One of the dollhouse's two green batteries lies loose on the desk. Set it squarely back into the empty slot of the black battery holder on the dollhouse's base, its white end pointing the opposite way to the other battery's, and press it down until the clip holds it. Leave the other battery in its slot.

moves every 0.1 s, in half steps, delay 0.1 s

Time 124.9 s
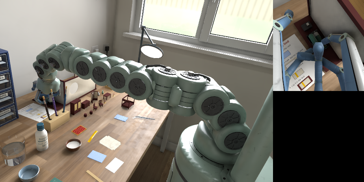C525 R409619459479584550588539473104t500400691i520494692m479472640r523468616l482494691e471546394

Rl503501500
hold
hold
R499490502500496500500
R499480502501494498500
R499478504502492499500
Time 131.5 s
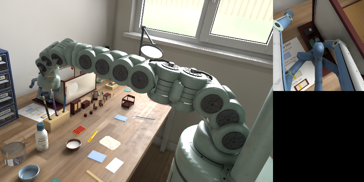C525 R408614461474583550591538483104t500400691i505498691m479472640r523468616l497499687e473538397

R516484486l498499503
R509488492l497499503
Rl498499503
hold
hold
R496508507
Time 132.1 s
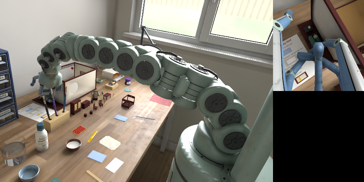C525 R410612459475583550591538483104t500400691i506498691m479472640r523468616l494498692e475533396

R491516510500502500500
R493522510
R495520503
R497514503
R496514501
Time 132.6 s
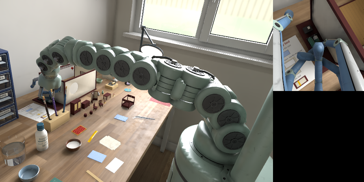C525 R409616460475583550591538482104t500400691i506498691m479472640r523468616l494498692e473539397

R496514501
R496518501l498499501
R498520501i499500500l494498503
R498524501l490497505
R498526501499500498500l487496506
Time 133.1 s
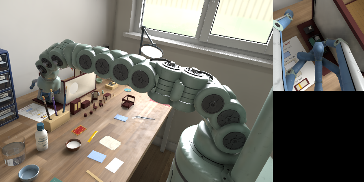C525 R408618460475583550590539482104t500400691i508497692m479472640r523468616l500500688e473542397

R499530504l484495507
R499534502l482494507
R501536502l483494507
R503534503l483494507
Rl483495508
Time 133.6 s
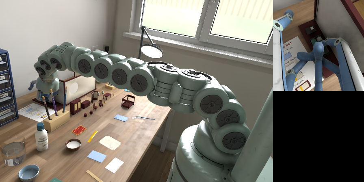C525 R406620460474582550590539483104t500400691i510497693m479472640r523468616l506502682e472545397

Ri495502497l483495508
Ri491503496
Ri488504495l484495508
R510518503i485505494l485495508
R510504503i484505493l486496507
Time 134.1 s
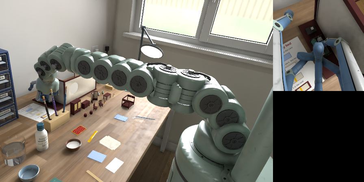C525 R406620461474583550590539482104t500400691i508497692m479472640r523468616l504501680e472546397

R512490501i484505493l489496506
R511476499i492503496l494498505
R505472495496500501500i499500499l502501502
R500482494491500504500i503499501l505502501
R498496493486500504500i503499501l503501502
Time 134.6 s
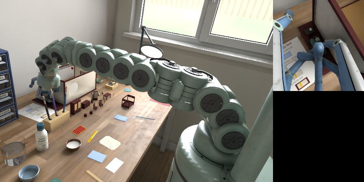C525 R408615460474584548590538481104t500400691i504499691m479472640r523468616l495499687e473540398

R496498491486500504500l500500503
R496498493491500504500l498499503
Rl498499502
hold
hold
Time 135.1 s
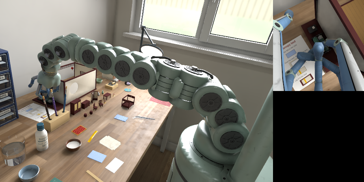C525 R407615459472586542589539478104t500400691i507498691m479472640r523468616l494498691e474538401

Rl491497500
Rl492497499
Rl491497499
Rl489496501
hold
Rl494498501
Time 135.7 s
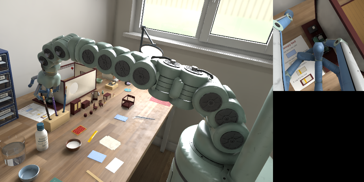C525 R407615459472586542589539478104t500400691i506498691m479472640r523468616l480494691e474538401

hold
hold
hold
R502508501498500499500
R502516501
R502520501
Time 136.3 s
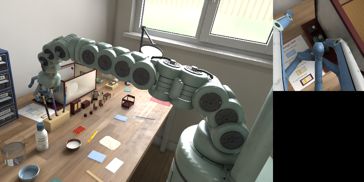C525 R407617459472587541589539478104t500400691i506498691m479472640r523468616l477492691e474539402

R500516500
R500516500
R498518499
R499522498i498501500
R499524498i493502500
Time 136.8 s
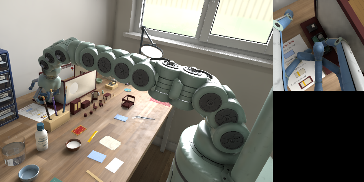C525 R407620459472586542589540478104t500400691i511497692m479472640r523468616l477492691e474542402

R499524498i490503499
R497528497i490503499
Ri490503499
R500528494i489503499
R500524494i487504497
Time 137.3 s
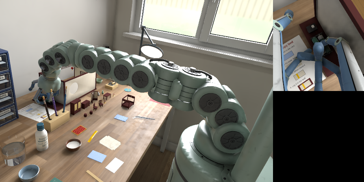C525 R406620459471586543589540478104t500400691i512496694m479472640r523468616l476492691e474543401

Ri485505495
Ri483506493
R500522494i482506492
R499512496i483506493
R499502498i485505494
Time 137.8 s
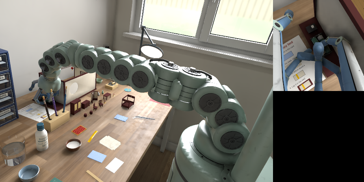C525 R406620460472586542589540478104t500400691i511496691m479472640r523468616l476492691e474543402

R497490497i487504496
R497480497i489504498
R497476497i491503499
R499478498i498501502
R499486496i504499502
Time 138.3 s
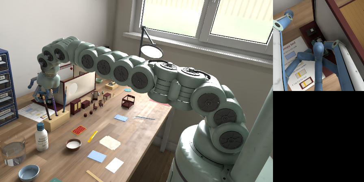C525 R406616459472587541589539478104t500400691i499500690m479472640r523468616l476492691e473542402

Ri506498501
R500498500i506498500
Ri503499500
Rl502501500
Rl507502502
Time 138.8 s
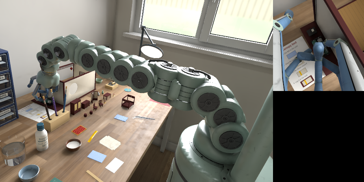C525 R406615459472587541589539478104t500400691i505498691m479472640r523468616l477492691e473541402

Rl507502501
Rl508503501
Rl511503499
Rl510503498
hold
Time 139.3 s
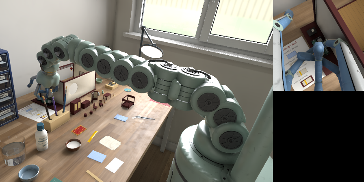C525 R406615459472587541589539478104t500400691i505498691m479472640r523468616l491497692e473541402

Rl503501499
Rl501500500
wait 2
R500504494500498500500
R499508487
R501512488502498501500
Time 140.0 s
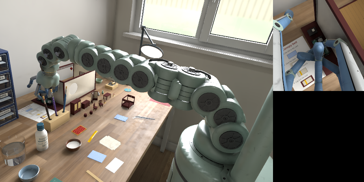C525 R405616458472587541590539479104t500400691i505498691m479472640r523468616l494498691e473540401

R502516494
R500516500
R500518500
hold
R502510499i500500501
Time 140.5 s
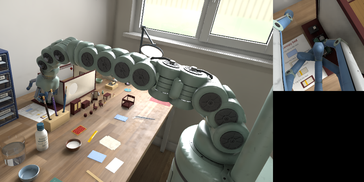C525 R405618457471586542589540480104t500400691i506498691m479472640r523468616l494498691e474540400

Ri500500502
Ri500500502
Ri499500502
R502514501
R500520500
R501526498
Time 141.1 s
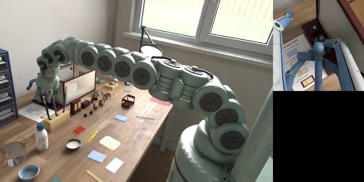C525 R405618457471586542589540480104t500400691i506498692m479472640r523468616l494498691e474540400

R501532498i499500500
R501534498i499500500
R502534501497500497500i498501500
Ri496501501
R502530501i492502501
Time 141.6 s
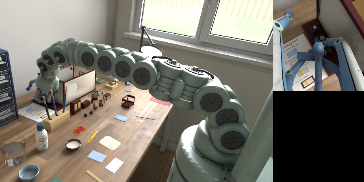C525 R405619457470585543589541480104t500400691i508498691m479472640r523468616l494498691e474540400

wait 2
R502536499i492503501
R502542499
R502546499
R502550499
R498504501500500500500
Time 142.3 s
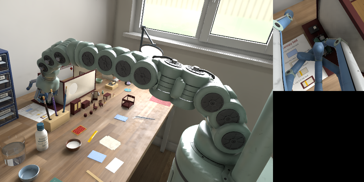C525 R405619457470585543589542481104t500400691i507498691m479472640r523468616l494498691e474540400

hold
R495508503498500499500
R499510502
hold
R500506500
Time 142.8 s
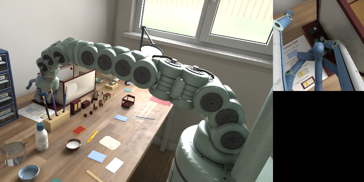C525 R405618457470585544589542481104t500400691i504499693m479472640r523468616l493498691e474539399

R502496499
R505488497497500497500
R512486495495502495500
R514488494493502494500
R517492492494502492500i497501499
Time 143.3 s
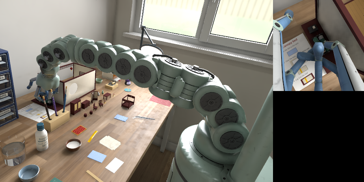C525 R407616456473587541590538479104t500400691i502499693m479472640r523468616l492498692e474537400

R516494494496502493500
R509498496497500497500
R504500499
hold
hold
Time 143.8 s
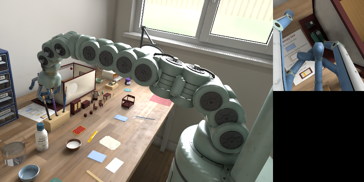C525 R409615455475589539591535478104t500400691i502499693m479472640r523468616l492497692e475535400

R499504504
R500508506502502499500
R500512506
R500514500
R500516500
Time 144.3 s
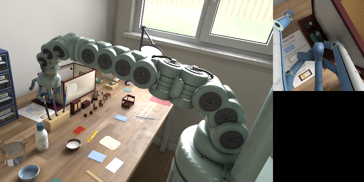C525 R409617456476588540591535477104t500400691i502499693m479472640r523468616l492497692e474538400

R498520499
R496524499
R496526499
R499526498
hold
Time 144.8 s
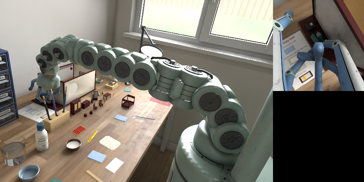C525 R408617456475588541590536477104t500400691i504499693m479472640r523468616l493498692e473539400

R502524499
hold
hold
R499528498
R497534497
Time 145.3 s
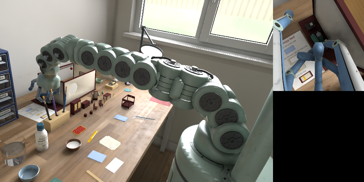C525 R408617456475588542590536478104t500400691i505498692m479472640r523468616l493498691e473540400

R495538495
R497528497
R498530499
R501514504
hold
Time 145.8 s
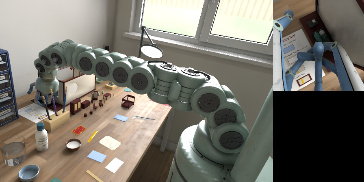C525 R407622455476588541591536477104t500400691i497501690m479472640r523468616l489497693e472544400

hold
hold
R501502496
R498494491
R498478491
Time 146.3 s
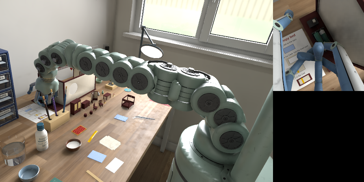C525 R407621454476588540591535477104t500400691i500500692m479472640r523468616l490497693e472543399

R500458494
R507444496504504499500
R516438494509510496500
R526434491512514493500
R528432489515516492500
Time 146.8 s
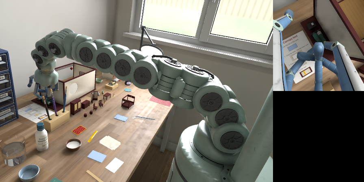C525 R410608453480586546590535474104t500400691i500500692m479472640r523468616l491497692e473533394

R526444491514514494500
R519464493510512494500
R511482499505508495500
hold
hold
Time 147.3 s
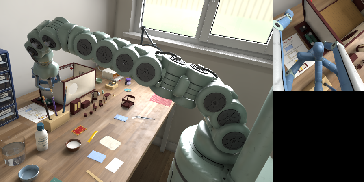C525 R415598452487583554589533469104t500400691i500500692m479472640r523468616l491497692e472529389

R502502501
hold
R500500500
R504490501499500502500t500541502i545486500m538553548r467545566l462488499
R512472501496500505500t500538501i554482499m547565550r444577576l455485499
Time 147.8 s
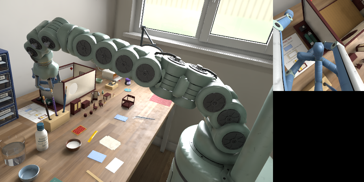C525 R415599452488583554589533469101t500402692i502499693m480473643r523468619l490497692e472529389

R527446501493500510500t500521498i550484498m548566534r445576556l456486499e541424503
R541430501489500516500t500496498i531490498m531542507r464550512l473491499e564402510
R556428499487502517500t500488499i523493499m519527501r482525501l481494500e586396520
R566432502486502519500t500486500i518494500m514519500r487518500l483495500e599404532
R571442499486500519500t500482500i516495500m511515500r489515500l484495500e613418542
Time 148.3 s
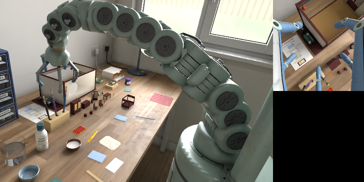C525 R426582452476585547583543465139t500424692i573476692m544561692r456561692l428477692e491504393

R573452500484500518500t500484500i515495500m510514500r490514500l484495500
R570458501485500517500t500486499i515495499m510513499r490513499l484495499
R560464502488502513500t500491500i512496499m508511499r493510499l487496499
R543474502491502508500t500493500i507498500
R522488502t500496500
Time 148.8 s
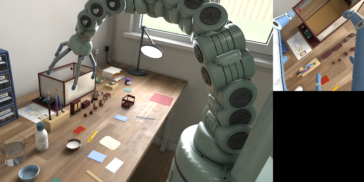C525 R441572450463585538577551461182t500402692i595469691m559581691r442580691l405469691e517490404

hold
hold
R500502500500500500500
hold
hold
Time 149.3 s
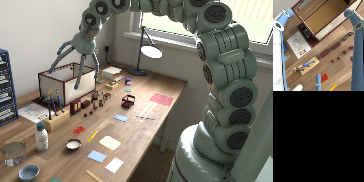C525 R442571451463585538576551460182t500400691i596469691m559582691r441581691l404469691e518490405

hold
hold
hold
hold
hold
